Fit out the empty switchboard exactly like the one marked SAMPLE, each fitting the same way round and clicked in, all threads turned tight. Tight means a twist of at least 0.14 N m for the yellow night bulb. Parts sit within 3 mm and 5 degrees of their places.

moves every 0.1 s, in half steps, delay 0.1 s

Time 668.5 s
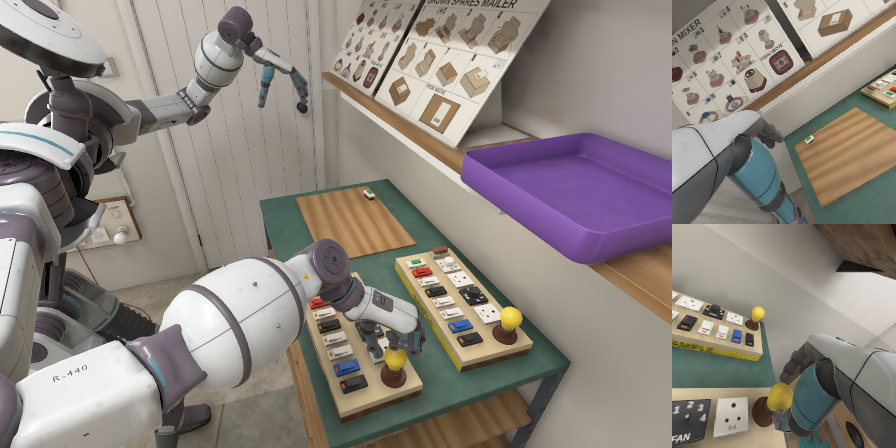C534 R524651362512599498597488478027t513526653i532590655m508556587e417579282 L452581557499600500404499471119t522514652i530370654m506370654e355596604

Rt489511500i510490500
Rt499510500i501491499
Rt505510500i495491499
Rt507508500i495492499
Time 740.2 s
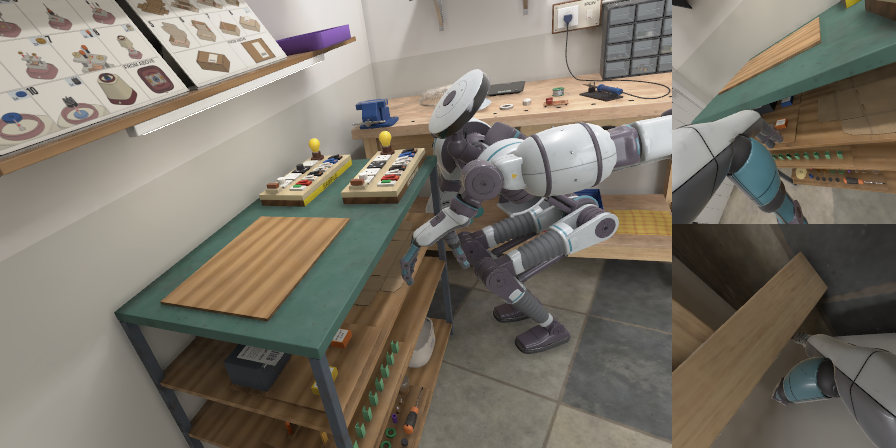C525 R493796781510441580518580557106t530558650i538677619m506690625e564741697 L532645467500600500600500509119t522514652i530370654m506370654e672582461

R506502510500502500500
R506502510
R504500510501500502500
R505500512500500503500
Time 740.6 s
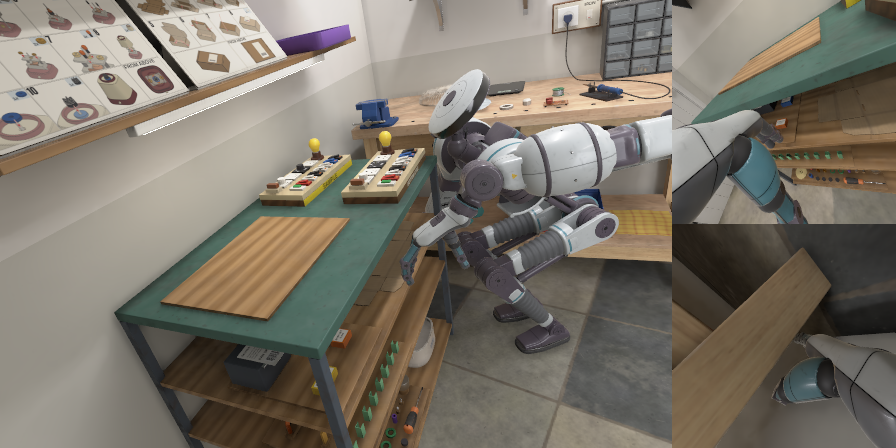C525 R494797783511441580518580557106t530558650i538677619m506690625e563741698 L532645467500600500600500509119t522514652i530370654m506370654e672582461

R505500512
R505502512
R504502510
R504500510501500502500
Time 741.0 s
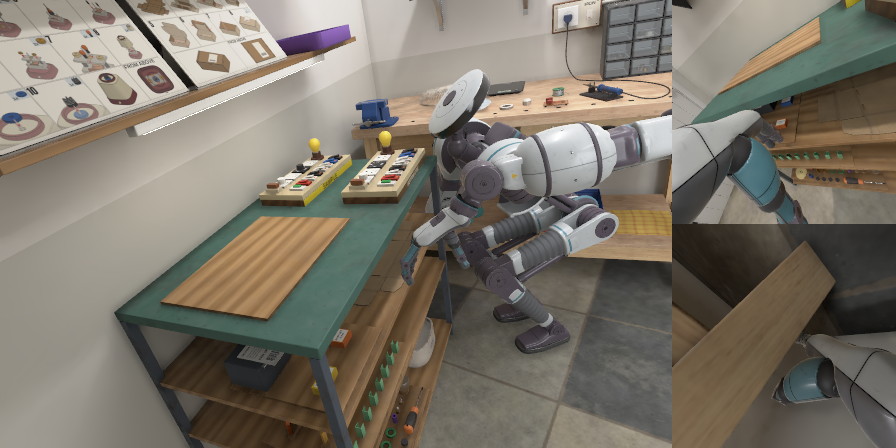C525 R495797786511441580517581557106t530558650i538677619m506690625e563740699 L532645467500600500600500509119t522514652i530370654m506370654e672582461

R505500509
R505502509
R506502510498500501500
R505502512
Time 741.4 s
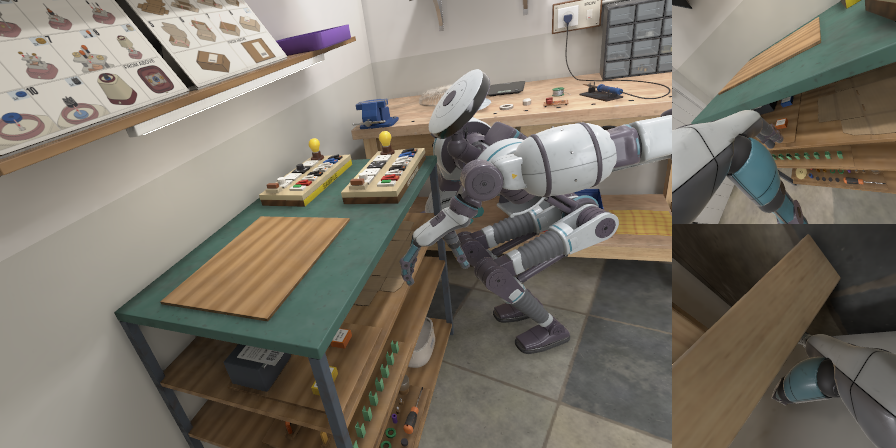C525 R496797788512441580516580557106t530558650i538677619m506690625e563740700 L532645467500600500600500509119t522514652i530370654m506370654e672582461

R504502510500502503500
R504502510
R504500510
R506500510
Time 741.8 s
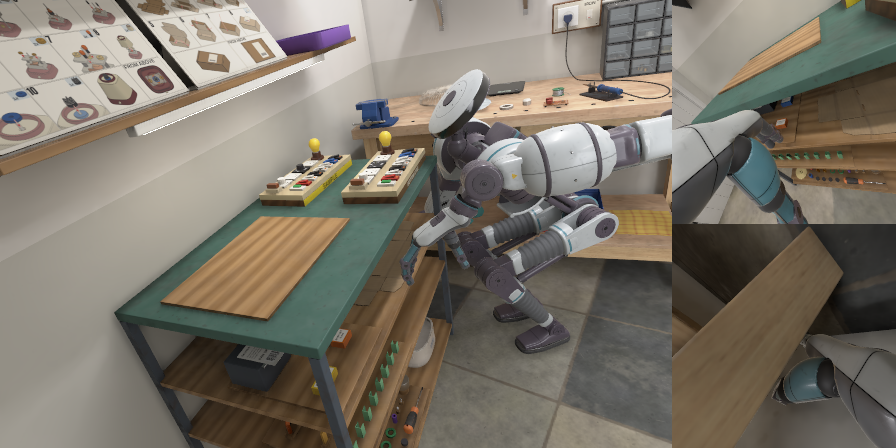C525 R497797790513441580516581557106t530558650i538677619m506690625e562739701 L532645467500600500600500509119t522514652i530370654m506370654e672582461

R506502510
R505502512500500503500
R504500510
R504500510
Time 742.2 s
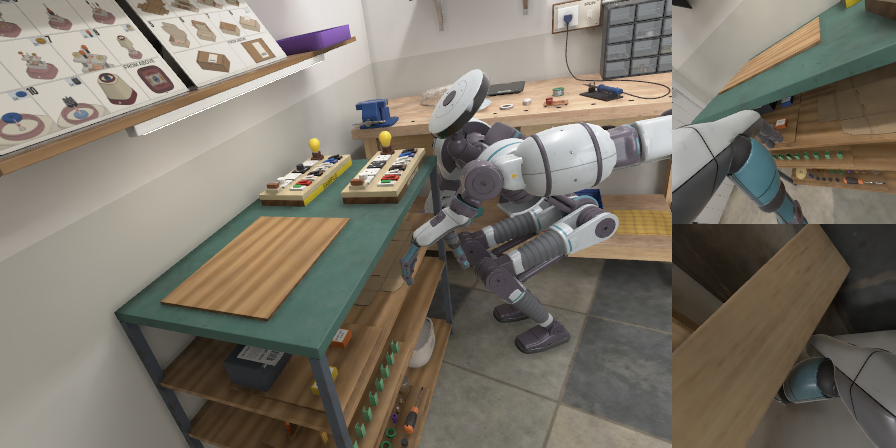C525 R498798792514441580515581557106t530558650i538677619m506690625e563739702 L532645467500600500600500509119t522514652i530370654m506370654e672582461

R506502510
R505502512
R505502512500502503500
R504500510
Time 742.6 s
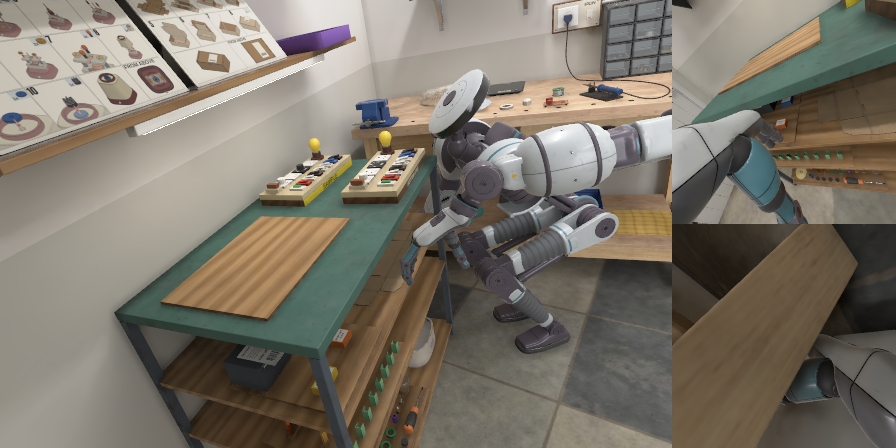C525 R499798795514441580515581557106t530558650i538677619m506690625e563738703 L532645467500600500600500509119t522514652i530370654m506370654e672582461

R505500509
R506502510
R506502510
R504502510501500502500
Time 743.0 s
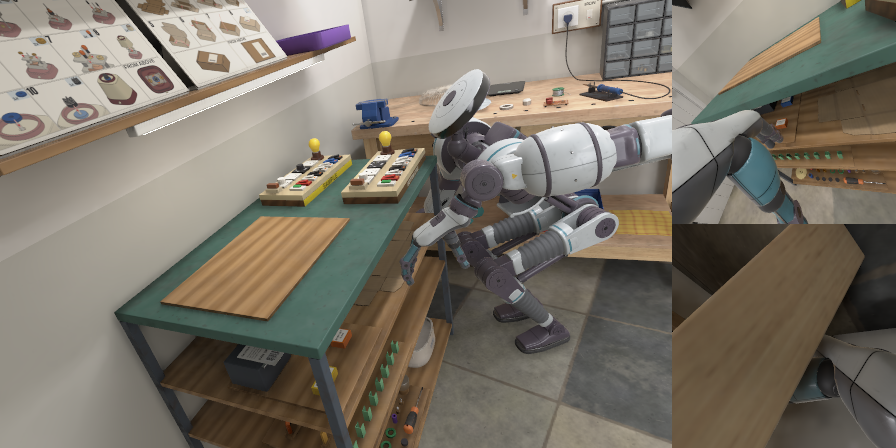C525 R500798797516442580514581557106t530558650i538677619m506690625e562738704 L532645467500600500600500509119t522514652i530370654m506370654e672582461

R504502510500500503500
R504502510
R506502510
R506500510
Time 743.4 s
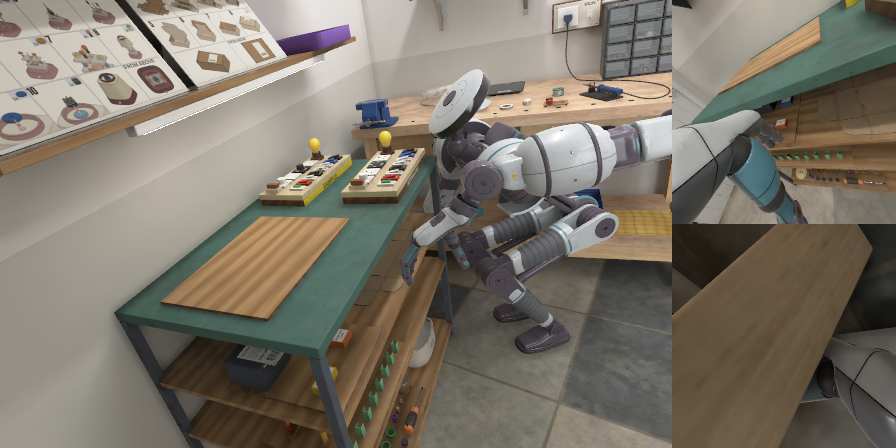C525 R501798799516442580513581557106t530558650i538677619m506690625e562737704 L532645467500600500600500509119t522514652i530370654m506370654e672582461

R505500512501500502500
R504502510
R504502510500502503500
R504500510
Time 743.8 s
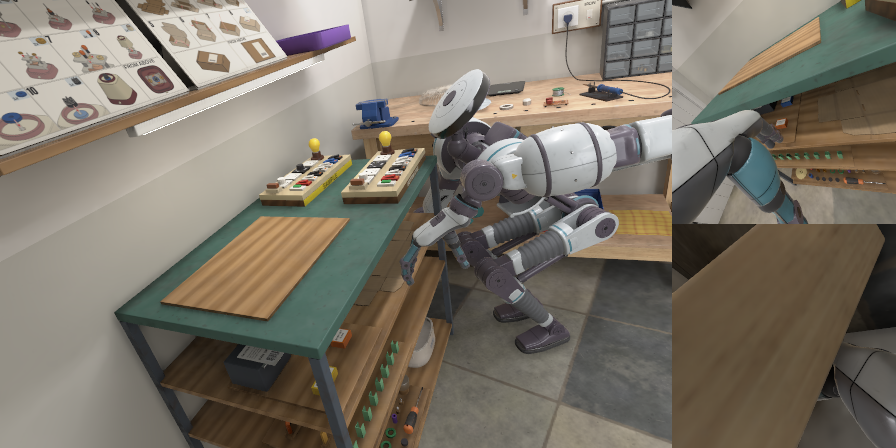C525 R502799801517441579513581557106t530558650i538677619m506690625e561737705 L532645467500600500600500509119t522514652i530370654m506370654e672582461

R505500512
R504502507
hold
hold
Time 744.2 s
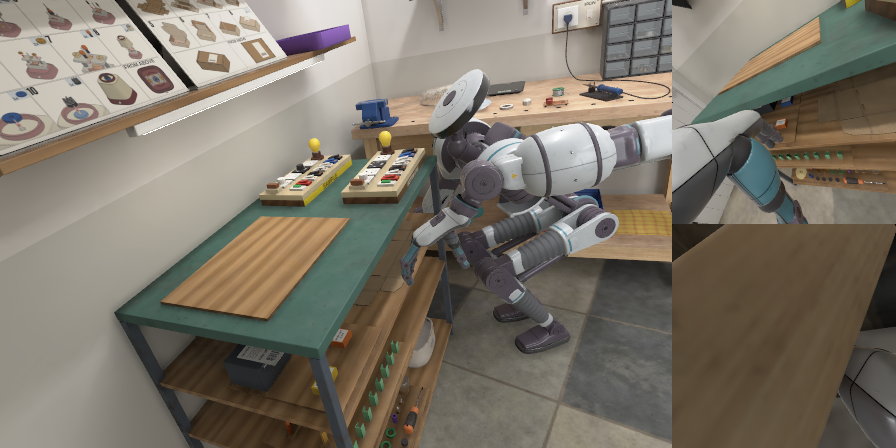C525 R503799803518442579513581557106t530558650i538677619m506690625e560736706 L532645467500600500600500509119t522514652i530370654m506370654e672582461

R500500500
hold
R498502501
R498506504
R498510504
R500510503
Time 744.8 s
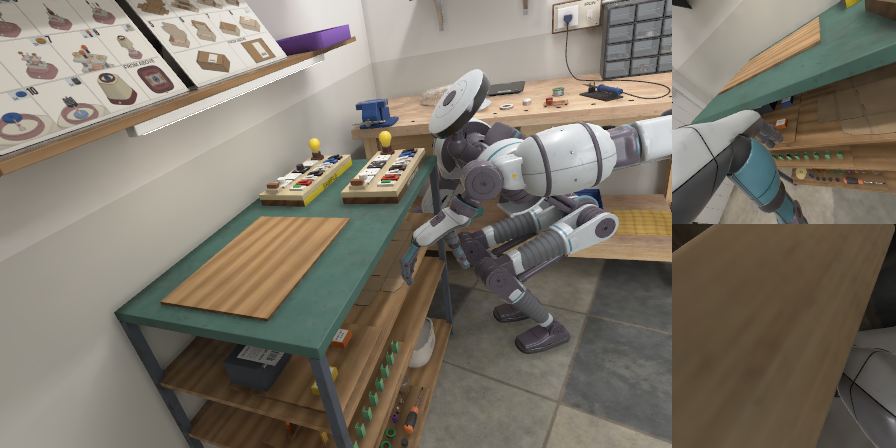C525 R503799804518442579512581557106t530558650i538677619m506690625e558735706 L532645467500600500600500509119t522514652i530370654m506370654e672582461

R500506500
R500504500
R500506500
R500506500
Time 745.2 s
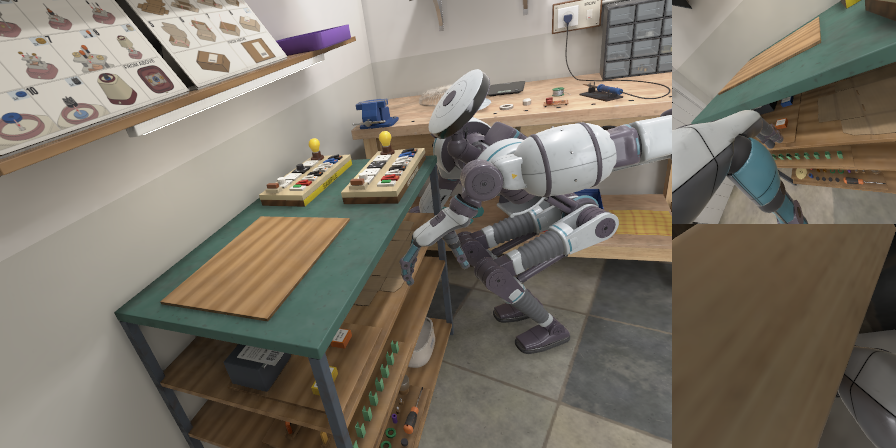C525 R503801804518442579512581557106t530558650i538677619m506690625e555734705 L532645467500600500600500509119t522514652i530370654m506370654e671582461

R500506500
R498504501
R498504501
R500506500
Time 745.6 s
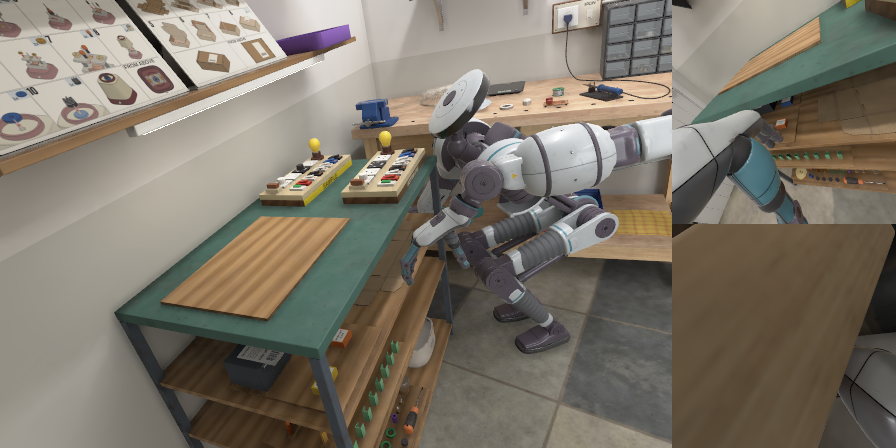C525 R503802804518442579512581557106t530558650i538677619m506690625e552733705 L532645467500600500600500509119t522514652i530370654m506370654e672582461

R500506500
R500506500
R500506500m500502498
R500500500m500503497
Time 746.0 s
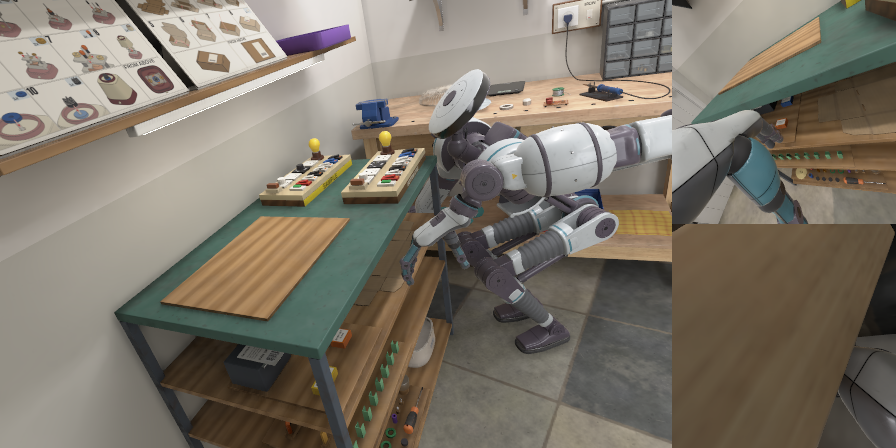C525 R503803804518442579512581557105t530558650i538677619m506688627e549732704 L532645467500600500600500509119t522514652i530370654m506370654e672582461

Rm500504496
Rm500505494
hold
R502502499m501504494
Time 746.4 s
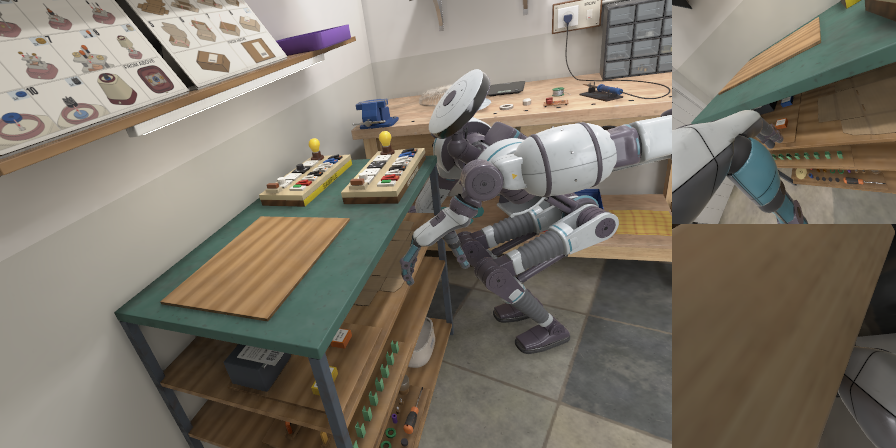C525 R503803804518442579512581557106t530558650i538677619m506690626e550732704 L532645467500600500600500509119t522514652i530370654m506370654e672582461

Rm501504493
hold
R500504497m501504494
R500506494m501504496
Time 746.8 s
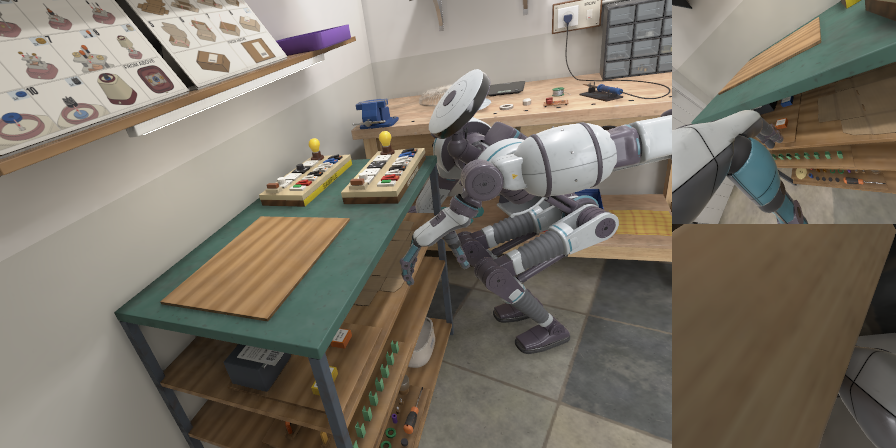C525 R503802804518441579512581557105t530558650i538677619m507689625e550733704 L532645467500600500600500509119t522514652i530370654m506370654e672582461

R498506491m500500501
R498504489m500497505
R497502487
R495502485m499499502
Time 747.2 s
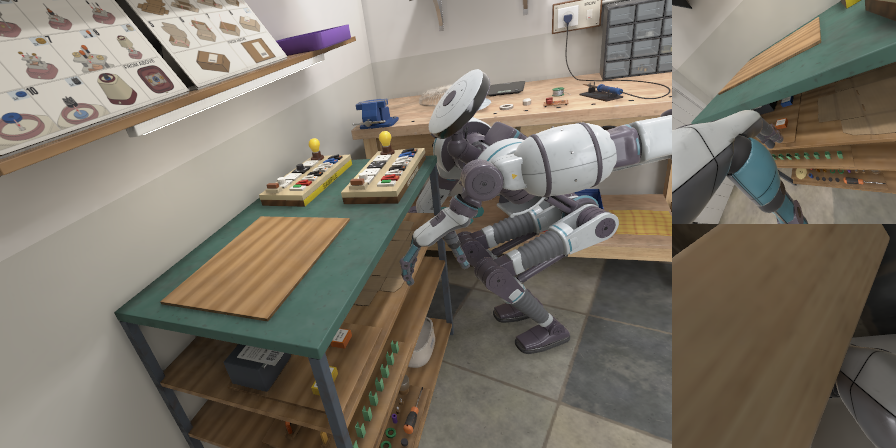C525 R503803803518441579512581557105t530558650i538677619m507689627e552733704 L532645467500600500600500509119t522514652i530370654m506370654e672582461

R494502484m499502498
R494502481m500502497
R494502478m500503495
R493502477m501505493
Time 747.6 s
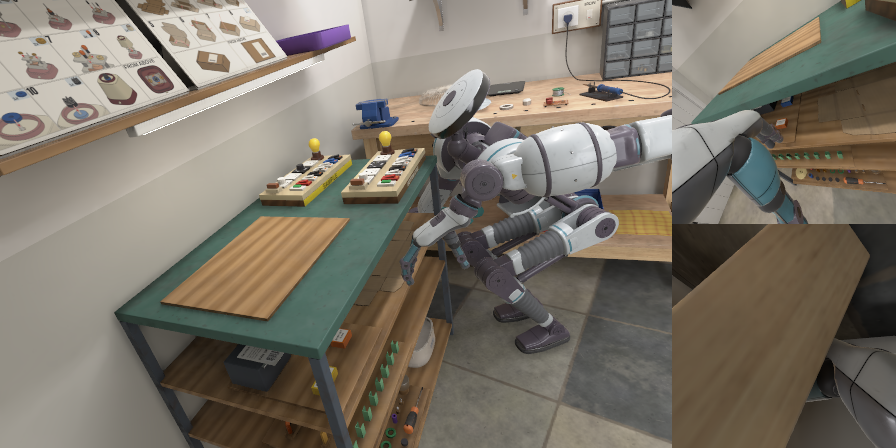C525 R502803799518442579512581557105t530558650i538677619m506688628e553735703 L532645467500600500600500509119t522514652i530370654m506370654e671582461

R493504477m501506492
R493504477m500508490
R492504475m500509489
R493504474m499508490
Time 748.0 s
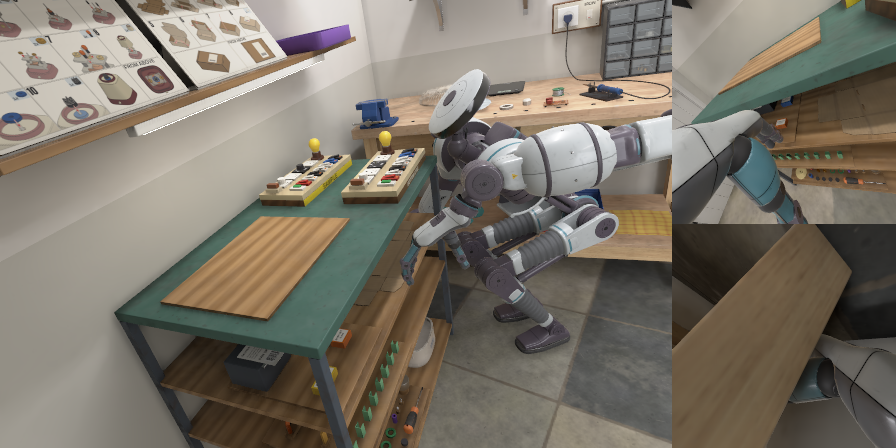C525 R500803795518441579512581557105t530558650i538677619m507688627e554736701 L532645467500600500600500509119t522514652i530370654m506370654e671582461

R495506476m499507491
R495508476m498506493
R492506475m499505494
R493506474
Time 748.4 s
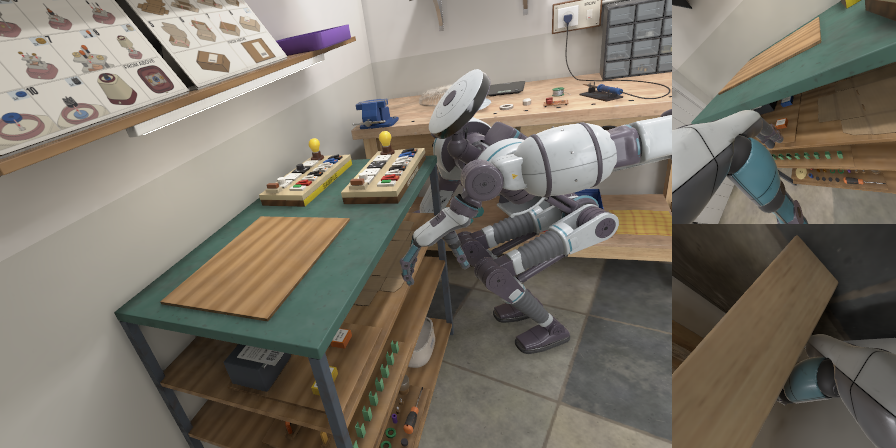C525 R499803790518441578512580558106t530558650i538677619m506690626e555737699 L532645467500600500600500509119t522514652i530370654m506370654e671582461

R495506476
R493504477m501505494
R494504478m501506493
R496506480m502505493
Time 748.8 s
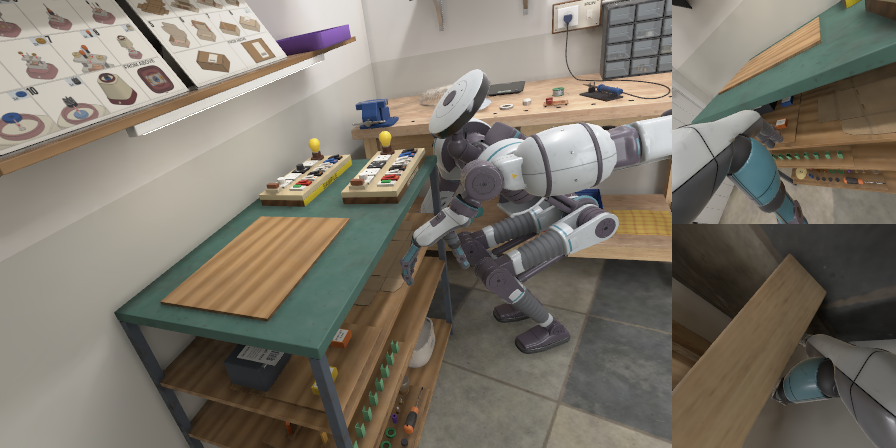C525 R497803785518441579512581558105t530558650i538677619m506689626e556738697 L532645467500600500600500509119t522514652i530370654m506370654e671582461

R495506485
R496504490m502504493
R498504494
Rm499505494
